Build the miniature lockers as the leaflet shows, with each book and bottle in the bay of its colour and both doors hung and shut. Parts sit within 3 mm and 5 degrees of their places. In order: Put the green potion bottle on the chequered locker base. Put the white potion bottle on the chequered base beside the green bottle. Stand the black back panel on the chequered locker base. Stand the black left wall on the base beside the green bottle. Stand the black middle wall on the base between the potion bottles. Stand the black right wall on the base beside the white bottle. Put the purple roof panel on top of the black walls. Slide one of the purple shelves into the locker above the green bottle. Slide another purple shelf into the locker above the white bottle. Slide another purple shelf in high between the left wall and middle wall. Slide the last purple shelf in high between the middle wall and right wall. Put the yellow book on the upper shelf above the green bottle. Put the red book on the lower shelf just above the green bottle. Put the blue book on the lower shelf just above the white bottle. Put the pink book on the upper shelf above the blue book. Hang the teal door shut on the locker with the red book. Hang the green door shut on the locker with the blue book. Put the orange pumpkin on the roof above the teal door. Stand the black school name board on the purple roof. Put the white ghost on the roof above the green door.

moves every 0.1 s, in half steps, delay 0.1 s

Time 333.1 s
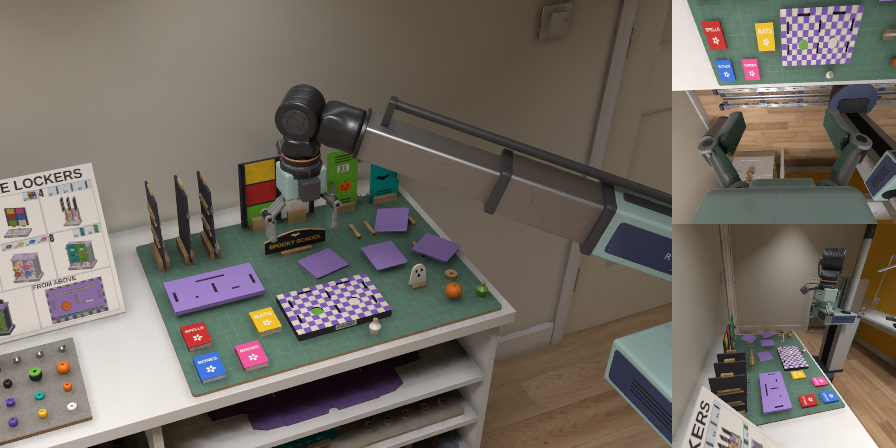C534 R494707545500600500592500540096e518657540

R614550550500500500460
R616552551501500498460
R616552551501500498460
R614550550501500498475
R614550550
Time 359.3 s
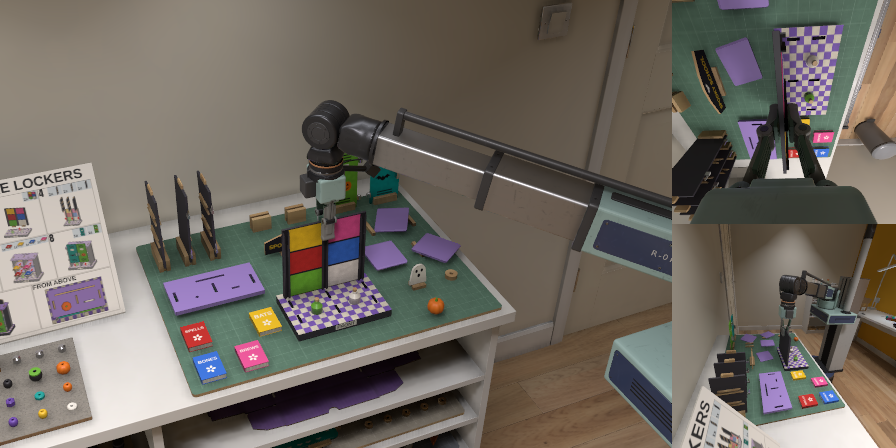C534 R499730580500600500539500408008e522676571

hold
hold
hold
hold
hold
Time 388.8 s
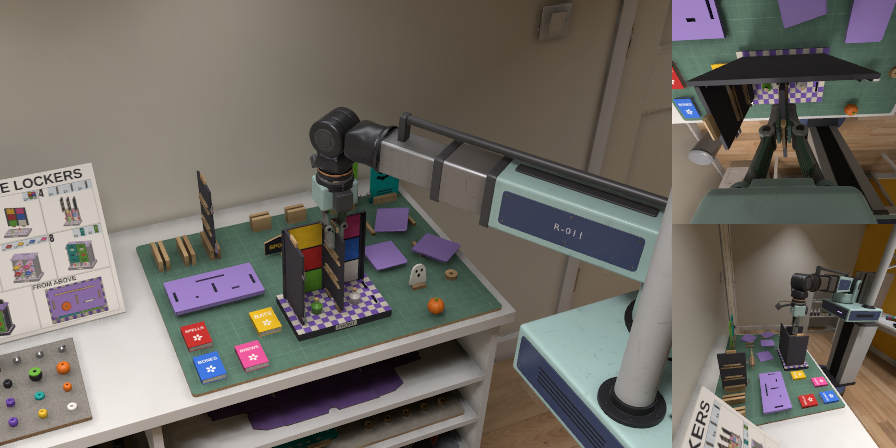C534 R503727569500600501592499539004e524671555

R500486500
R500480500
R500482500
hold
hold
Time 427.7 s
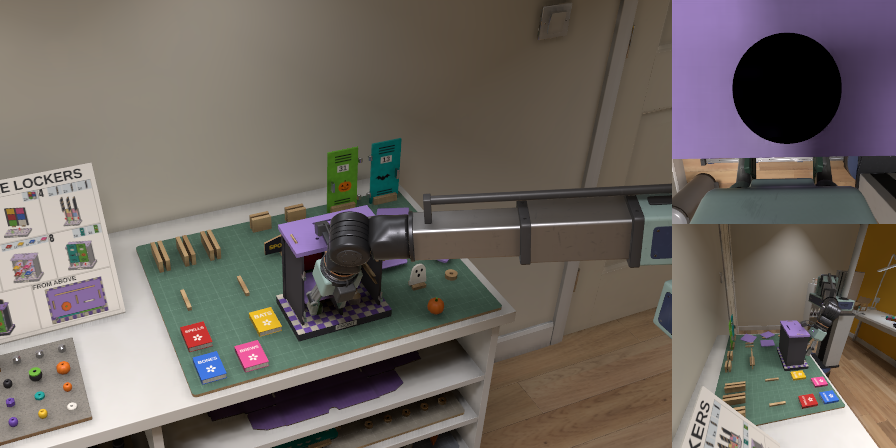C534 R500751552483591537592501540044e534696528

hold
hold
hold
R508494481
R515490464
R518486459
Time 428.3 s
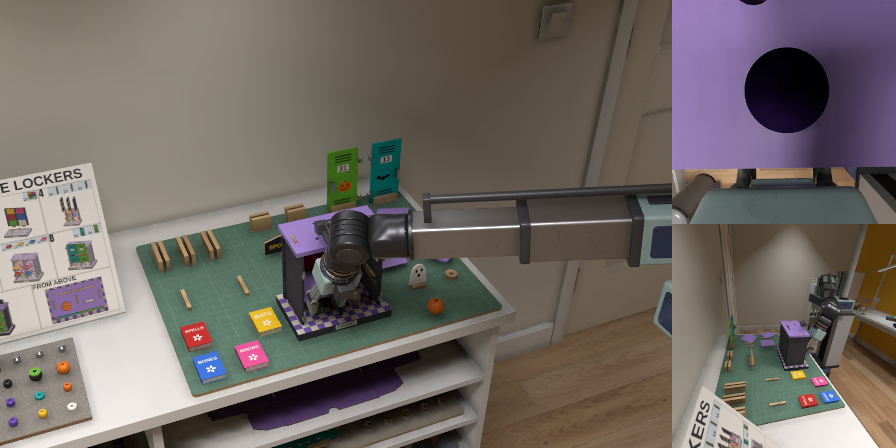C534 R500751551483591537592501540044e534696528

R516488470
R514490480
R519490484
R541480482
R567470481
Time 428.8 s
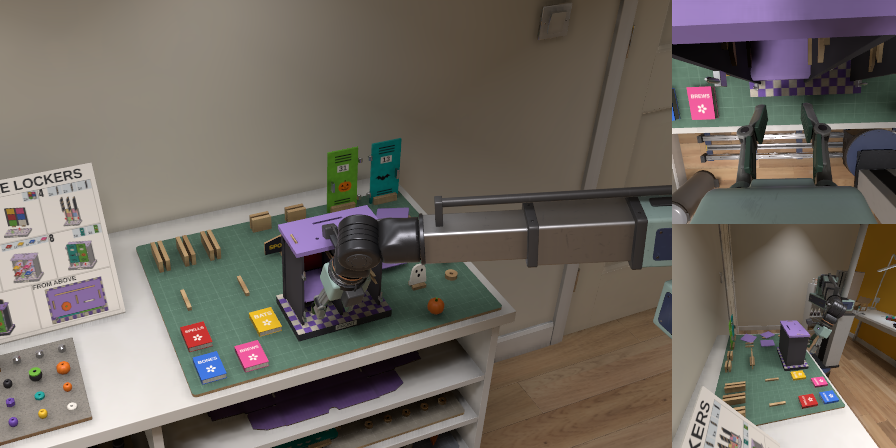C534 R504748545483591538592501540044e538694523

R595464493
R611466509500500500540
R616474536500500500540
R612482556499500497540
R601490579499502497531
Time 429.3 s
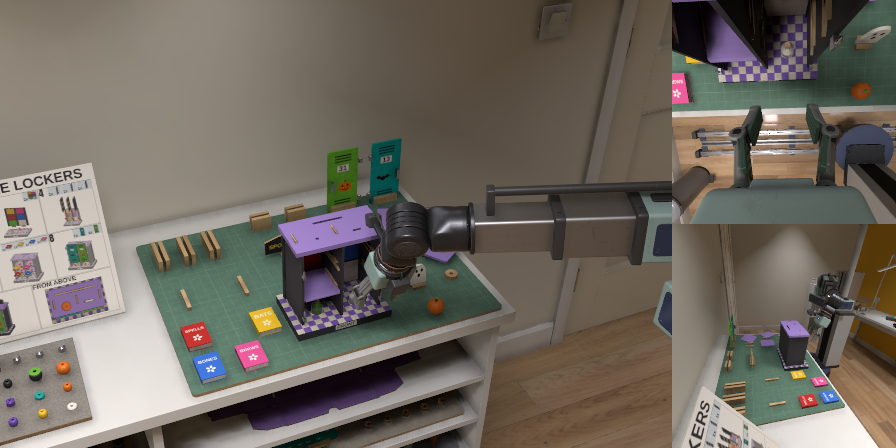C534 R527741548483591537592501540079e562687525

R586498594
R569508608500500500500
R553514617
R534520623
R517524626
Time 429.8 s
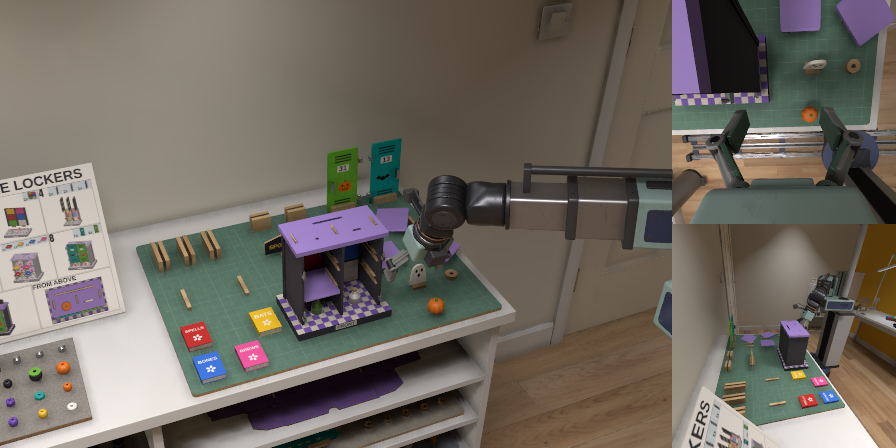C534 R541742568484591537592500540088e574687539

R497530624
R479536622
R463546613
R454554602
R458558575
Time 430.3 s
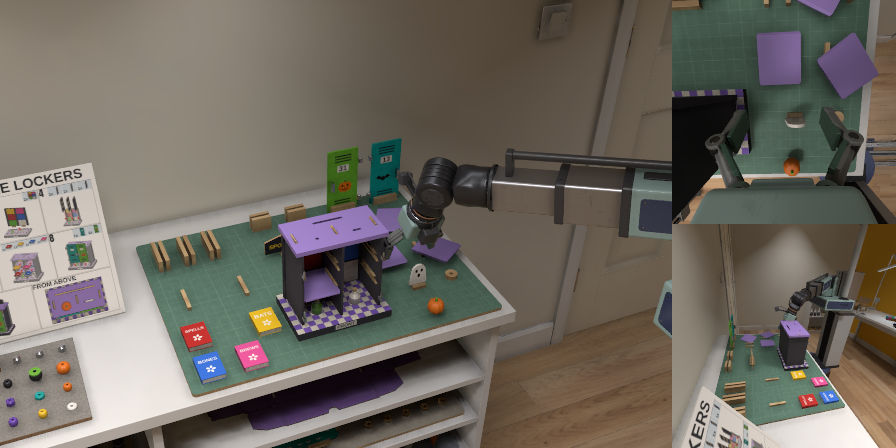C534 R539750594484592537592500540088e572693562

R470554547
R485538521
hold
hold
hold
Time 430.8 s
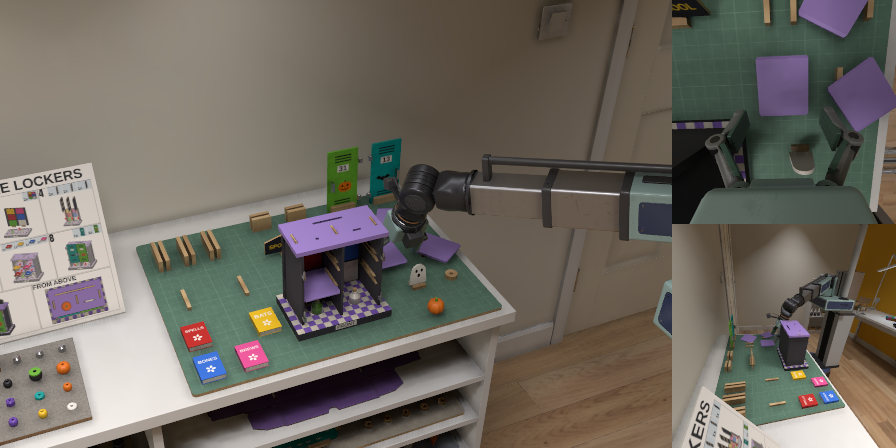C534 R534758602484591537592500540088e566702571

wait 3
R498522499
R497542501
R497552501
R499544502
R500526500
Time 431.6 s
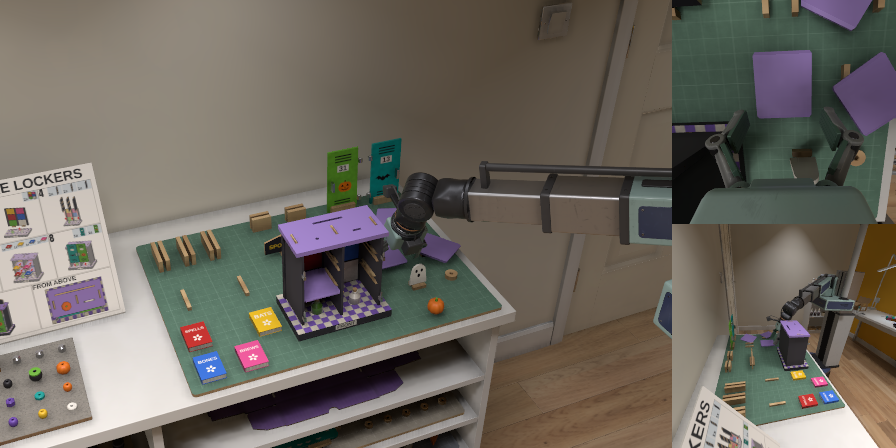C534 R534764602484591537592500540088e565706571

hold
R500502500
R500500500500500500476
hold
hold
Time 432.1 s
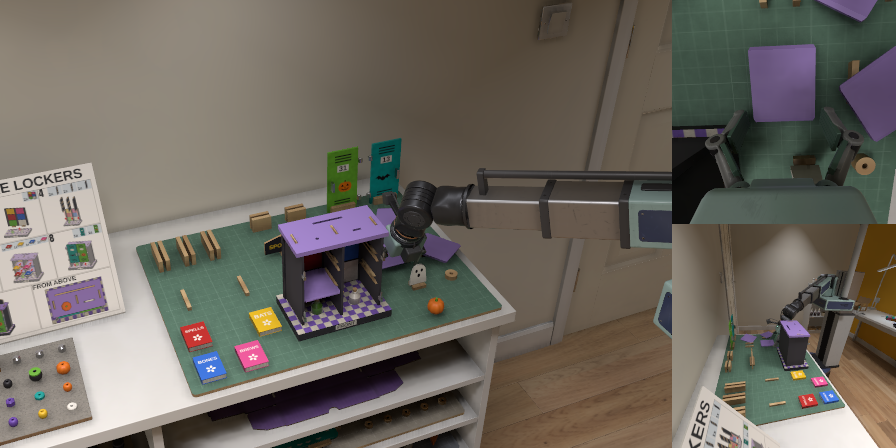C534 R534767602484591537592500539079e565709571

hold
hold
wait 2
R503476495
R509452487
R524432458
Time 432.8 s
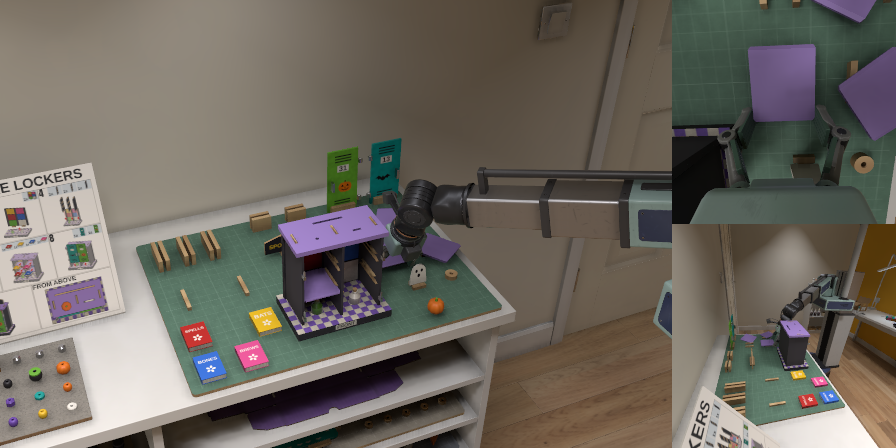C534 R534764601484591537592500539073e566706570

R540432428
R547440404
R549450390
R544460384
R535468379
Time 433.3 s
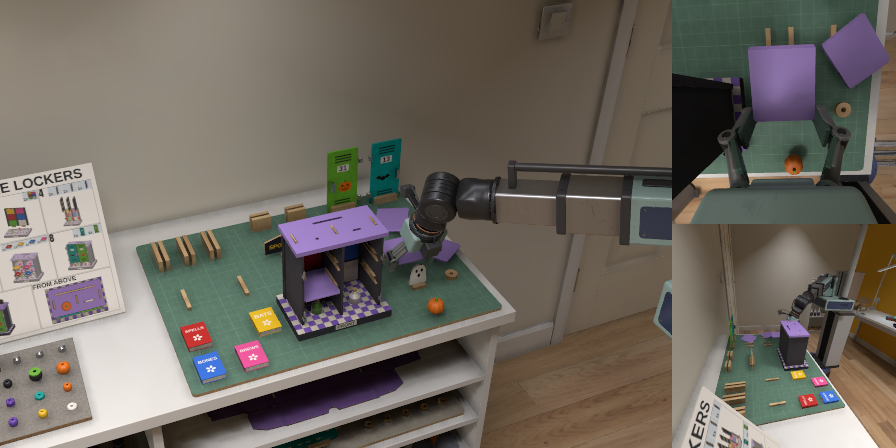C534 R543751582484591538592500539073e576695553

R526474375
R513480373
R496486373
R479492376
R452502387
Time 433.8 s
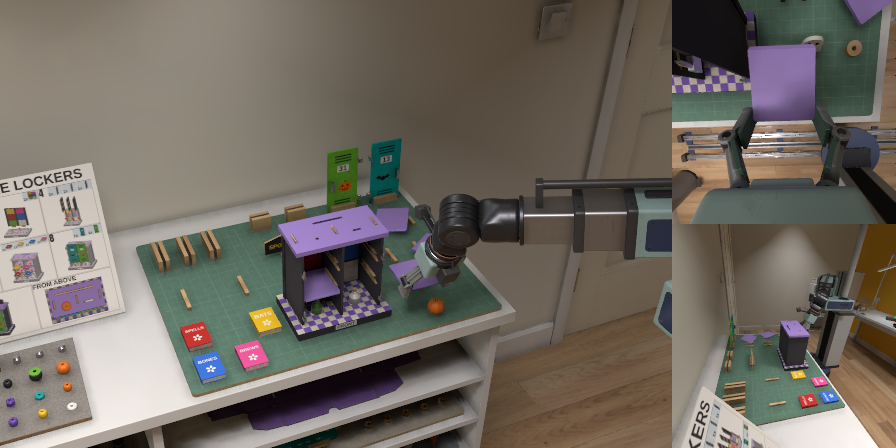C534 R545747555484591538592500539073e579692530

R429510402
R415518434
R414520462
R435516489
R458512500
